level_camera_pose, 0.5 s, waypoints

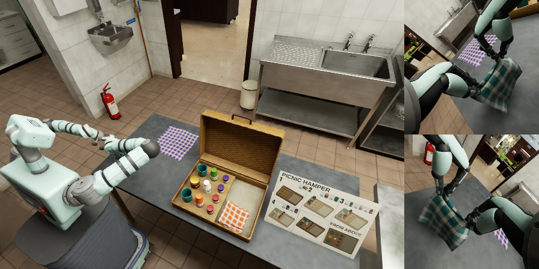R -532 997 883, -14 99 5, 26 -2 97, 0, tips 8 37 102, 18 41 105, 4 52 103. L -608 996 931, 11 99 -11, -76 1 -65, 0, tips 13 -32 106, 19 -43 106, 3 -44 105. Base. Camera 1944, -3 70 71, 100 5 0
R367749471486599505526498597000t500500500i500500500m500500500 L348749483511599489424501435000t500500500i500500500m500500500 B500500500

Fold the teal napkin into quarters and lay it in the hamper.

R368737470486599505523498597000t507515493i498485492 L348737481511599490427501432000t502475489i497517492m501507497
